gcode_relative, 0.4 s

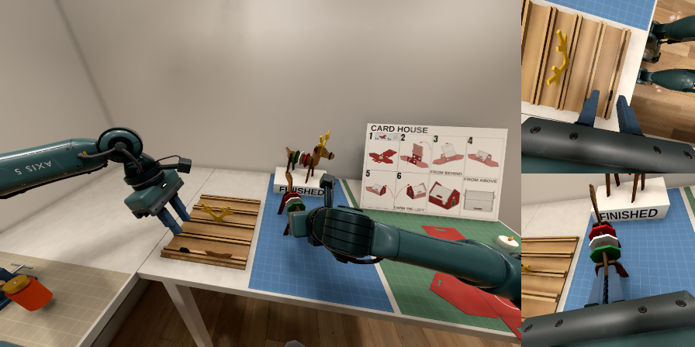R 466 -37 91, 74 22 -64, 28 -96 -1, 3. L 380 254 111, 1 -30 -95, -100 -3 0, 29. Base. Camera 118 15 430, 84 14 -52, 16 -99 0

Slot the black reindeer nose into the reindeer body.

T1 G91 G1 X0.0 Y0.0 Z0.0 A0.0 B0.0 C0.0 S0.0
T2 G91 G1 X-11.3 Y16.4 Z-40.3 A1.9 B0.0 C-0.8 S29.5
